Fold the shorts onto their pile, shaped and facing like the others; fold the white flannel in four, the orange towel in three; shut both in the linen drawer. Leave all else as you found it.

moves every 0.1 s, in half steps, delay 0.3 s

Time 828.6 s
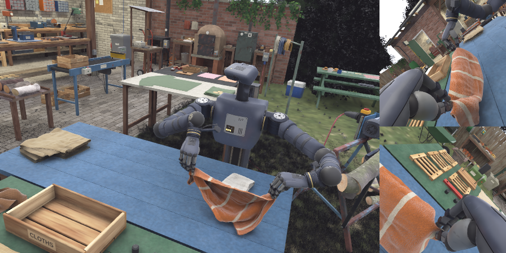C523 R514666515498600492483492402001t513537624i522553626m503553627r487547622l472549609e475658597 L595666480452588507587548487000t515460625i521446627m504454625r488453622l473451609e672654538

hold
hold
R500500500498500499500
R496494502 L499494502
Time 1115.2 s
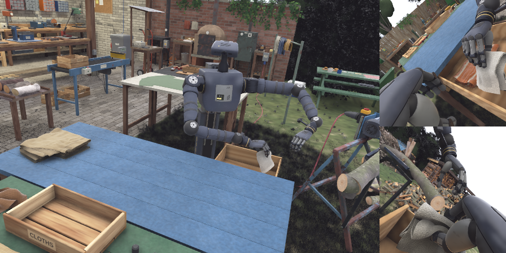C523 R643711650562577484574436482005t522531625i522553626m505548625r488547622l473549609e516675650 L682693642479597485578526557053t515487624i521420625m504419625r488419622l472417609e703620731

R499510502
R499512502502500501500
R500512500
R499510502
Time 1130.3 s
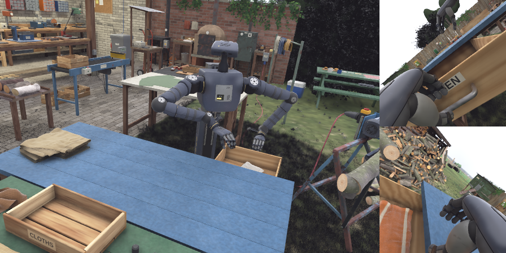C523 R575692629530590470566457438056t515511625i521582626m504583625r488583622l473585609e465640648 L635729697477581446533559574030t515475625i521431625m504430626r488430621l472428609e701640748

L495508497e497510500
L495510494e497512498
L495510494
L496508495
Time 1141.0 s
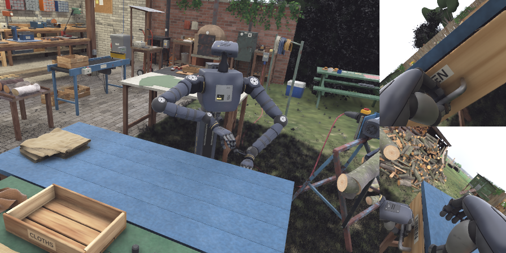C523 R575692629530591470566458438056t515511625i521582626m504583625r488583622l473585609e465640648 L598738616477581447533558574000t515461623i521453623m505455622r488451620l472447610e672669699

L494488484
L495488482
L495488482
L495488482
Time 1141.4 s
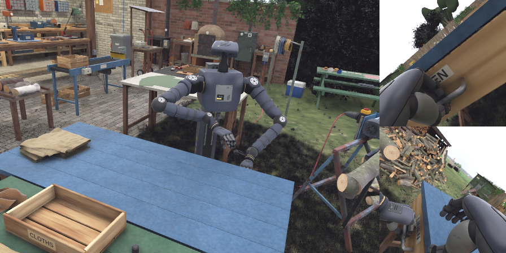C523 R575692629530591470566458438056t515511625i521582626m504583625r488583622l473585609e465640648 L597738614477581447533558574000t515461623i521453623m505455622r488451620l472447610e671669697

L494488481
L494486481t506462478i499515492
hold
hold
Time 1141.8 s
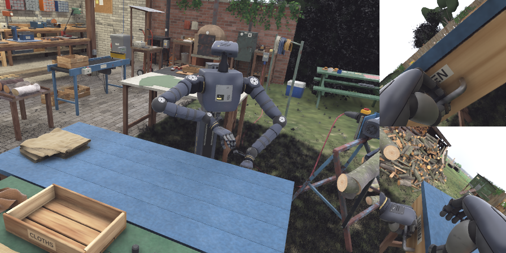C523 R575692629530591470566457438056t515511625i521582626m504583625r488583622l473585609e465640648 L597738613477581447533558574000t515461623i521453623m505455622r488452620l472447610e670670697

L498500499500500500500
hold
hold
Lt506463479m500505497
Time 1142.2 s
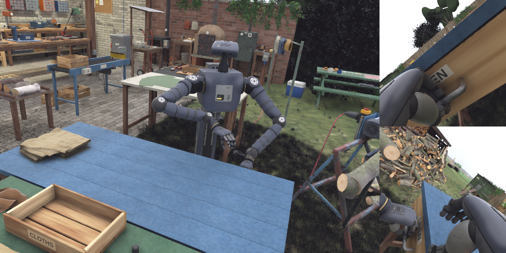C523 R575692629530591470566458438056t515511625i521582626m504583625r488583622l473585609e465640648 L596739613477581447533558574000t515461623i520454623m505456622r488453619l472448610e670670697

hold
L500500500500500500500
Lm498505497
Lt505465479i500515492
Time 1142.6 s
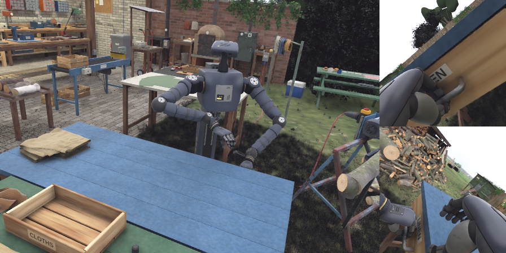C523 R575692629530591470566457438056t515511625i521582626m504583625r488583622l473585609e465640648 L596739613476581447534558574000t515460623i520453623m506455622r488453619l472447610e670670697

Li500515491
Lt506467479m500505498
hold
L499490492t504475484i501510494m500500499r500497501l500501499
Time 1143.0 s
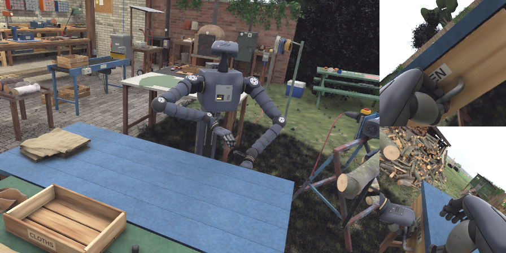C523 R575692629530591470566457438056t515511625i521582626m504583625r488583622l473585609e465640648 L596739613476581447534558574000t514459622i520452623m504455622r488453619l472447610e670670697

L498480486499496502500t502496495i502495500m499489502r499492501l499492500
L497478483t500516501i502480503m499479504r498481503l500485500
L498480486t499521502i501478504m499479504r498479503
Lt499518502i501481503m499482503r500486501l500491500
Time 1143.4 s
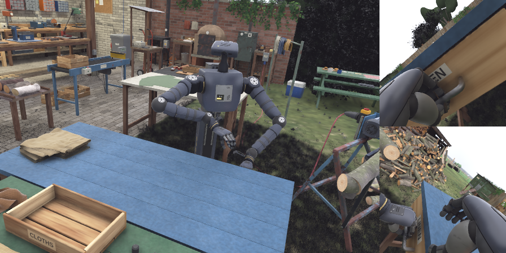C523 R575692629530591470566458438056t515511625i521582626m504583625r488583622l473585609e465640648 L596739613476582447534558574000t514459621i521452622m503455622r488452619l472447610e670670697

Lt500510501i500489501m500482502r500489501l501493499
R495502497 L493492485t500501501i499491501m500479503r501490500
Lt500497501i499491501m501478504r501489501
Lm501477504r501489501l500499500
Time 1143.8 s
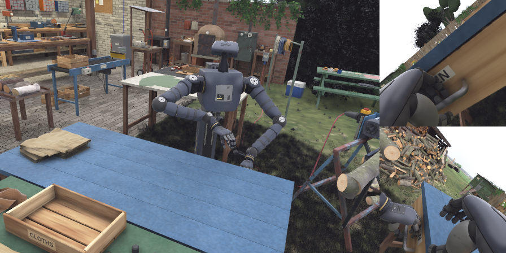C523 R575691629530590470566457438056t515511625i521582626m504583625r488583622l473585609e465640648 L597738613477581446532559575025t514479623i522435625m503443622r487437621l472432610e670670697

L489488480t501498500i499493500m502476504r500489502
Lm503475504
Lt501499500m503474504r499489502
L487486481m502473505
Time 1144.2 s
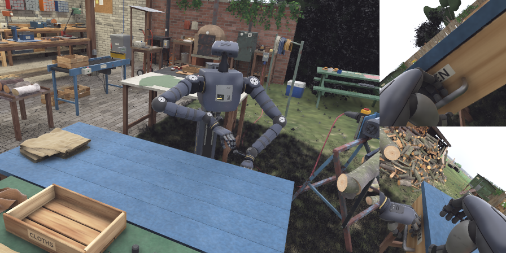C523 R575691629530590470566457438056t515511625i521582626m504583625r488583622l473585609e465640648 L597738613477581446531558575027t514478624i521432625m504439622r488433620l473428609e670670697

L487486481t500499501m502472505
L487486481i500496501m502471505r499490501
L487486481t500499500m501470504
L487486481i500497501m501469504r499491501
L487486481m501468504r498492501
L488484482i500498501m500468504
R500502497 Lm500467503
